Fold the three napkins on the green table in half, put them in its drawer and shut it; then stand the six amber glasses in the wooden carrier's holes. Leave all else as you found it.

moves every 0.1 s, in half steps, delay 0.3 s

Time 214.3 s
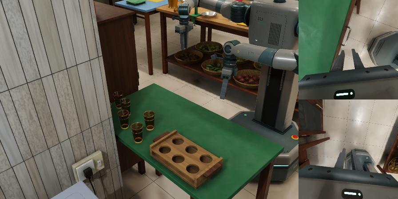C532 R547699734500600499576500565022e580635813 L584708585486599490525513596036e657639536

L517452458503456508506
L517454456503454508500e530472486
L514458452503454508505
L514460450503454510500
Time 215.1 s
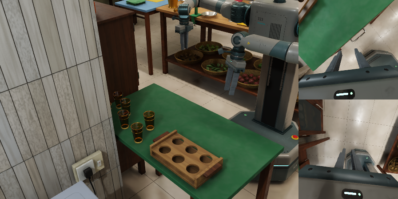C532 R547699734500600499576500565022e580636813 L588695572483598486479510597058e668632530

L512472438503454508505
L512476436503454508500
L512478434501454510506
L511482430501456510500
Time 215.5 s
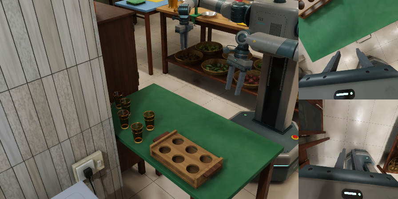C532 R547699734500600499576500565022e580636813 L590690563482597484455507589069e674631528

L511484428501456510504
L509488430503458508500
L508492436503462506500
L508494449501470506500
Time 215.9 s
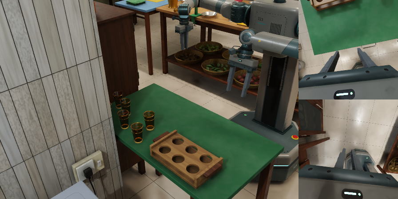C532 R547699734500600499576500565022e580636813 L591686553482596481435503576079e679630526

L507496459501476504500
L505496473501484504500
Le502494500
hold
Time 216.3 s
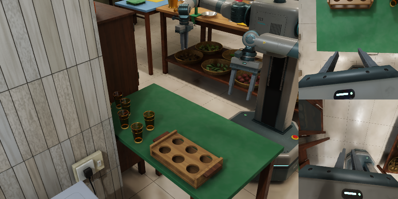C532 R547699734500600499576500565022e580636813 L592685543483596478421500561079e682631526

hold
hold
hold
hold
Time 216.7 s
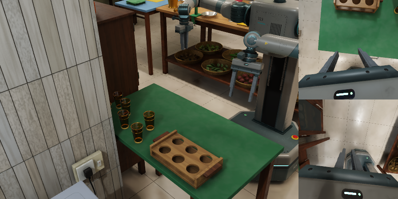C532 R547699734500600499576500565022e580635813 L592685541483596478418498557079e682630525

hold
L506500499
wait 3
L502498502
B503500499
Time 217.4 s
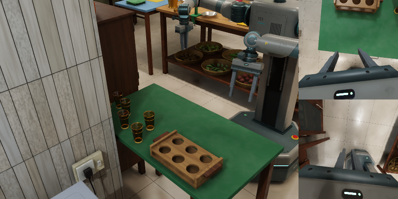C532 R547699734500600499576500565022e580635813 L592685540483596478418499557079e683630525

B510499496
B519498492
B528497488
B537496485
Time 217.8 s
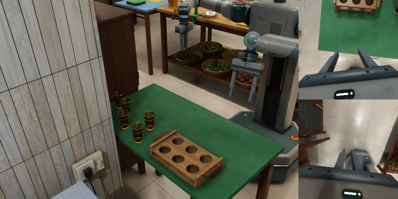C532 R546699734500600499577501564022e579635812 L590685540482596478418498557079e681630524

B544495482
B550495479
B555494477
B560493475
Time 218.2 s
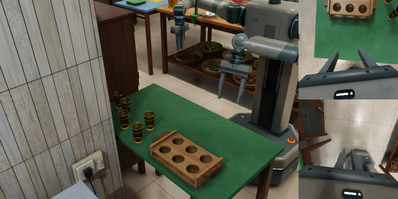C532 R536699732500600499579500561022e572635808 L572685536482596479420498561079e661630516

B562493474
B563493474
B563493474
B562493474
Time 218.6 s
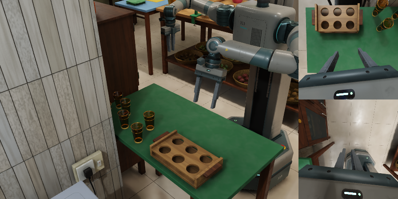C532 R516700728500600499584500554022e561635802 L536685530480596480426499567079e628630505

B559494475
B555494477
B549494480
B542495482
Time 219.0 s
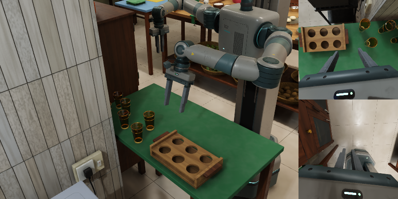C532 R498700726500600499588500548022e549635797 L503685527479596482431499572079e593630495

B535497485
B527498489
B518498493
B509499496
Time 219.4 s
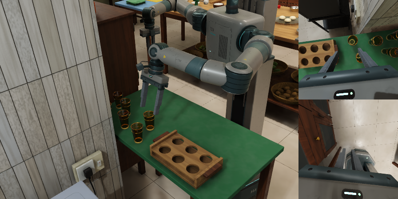C532 R487700726500600499590500544022e540635794 L483685527478596483434499575079e567630490

hold
hold
hold
hold
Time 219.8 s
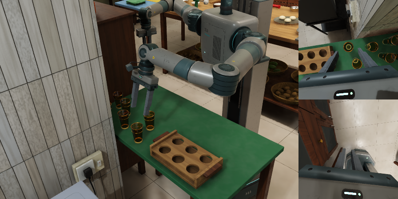C532 R484699726500600499590500543022e537635793 L477685527478596483435499576079e560630488

hold
hold
hold
L500508498
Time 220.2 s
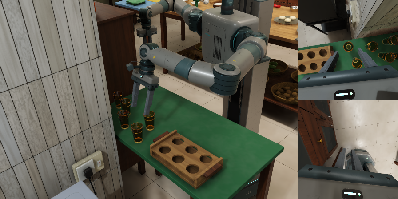C532 R484699726500600499590500543022e537635793 L477685527478596483435499576079e560630488

L497520494
L493538491500500498500
L489550489
L486560488499500496500
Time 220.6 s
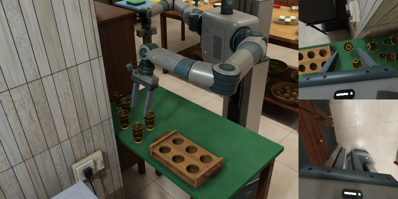C532 R484699726500600499590500543022e537635793 L476686527478596483435498576079e560631488

L484566488
L484570488502498498500
L486570486
L488566487
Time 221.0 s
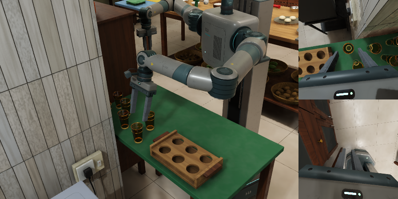C532 R484699726500600499590500543022e537635793 L474695525480596483435500576079e558636489

L490558487e495528505
L493546491
L495532493
L499520496
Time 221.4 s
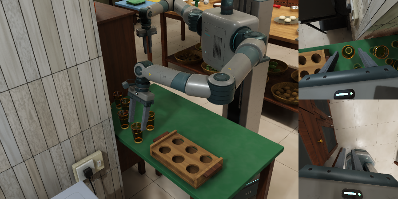C532 R484699726500600499590500543022e537635793 L472706523481597484435500576079e558642490

hold
hold
hold
hold
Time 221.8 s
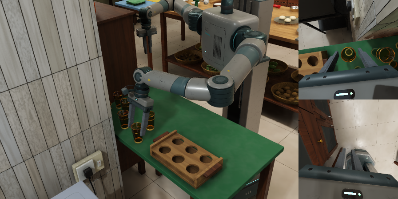C532 R484699726500600499590500543022e537634793 L471710523480597484435500576079e557643490

L502498500500500500497
hold
L502498500500500500497
L502498500500500500497
L502498500500500500497
L502498500500500500497
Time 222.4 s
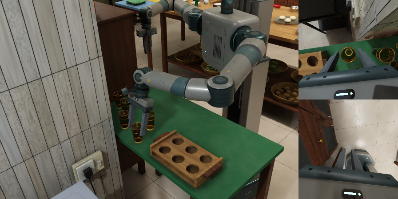C532 R484699726500600499590500543022e537634793 L471710523480597483435500576074e557643490

L502498500500500500497
L502498500500500500497
L502498500500500500497
L502498500500500500497
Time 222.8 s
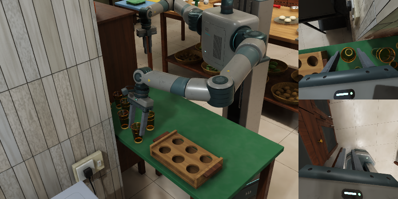C532 R484699726500600499590500543022e537634793 L471710523480597483435500576068e557643490

L502498498500500500497
L504500498500500500497
L504500499500500500497
L504500499500500502497
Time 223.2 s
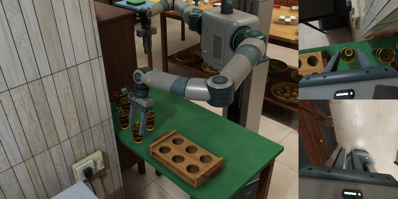C532 R484699726500600499590500543022e537634793 L471710523481597483435500576062e557643490

L502498500500500502497
L502498500500500500497
L502498500500500500497
hold
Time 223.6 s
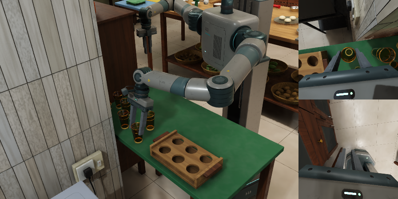C532 R484699726500600499590500543022e537634793 L471711523480597483435500576056e557643490

L502498500500500500497
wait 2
L502484500
L502466500
L502442500
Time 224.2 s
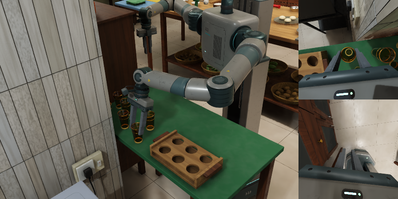C532 R484699726500600499590500543022e537634793 L471711523481597483435500576055e557643490

L504426498500502502500
L509412491
L518406484e513448492
L530408470500500500500
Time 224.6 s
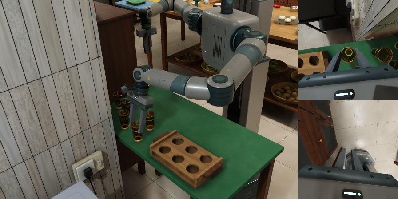C532 R484699726500600499590500543022e537634793 L471705523481597483435500576055e557640490

L541416458
L553436445
L562458436
L570476429
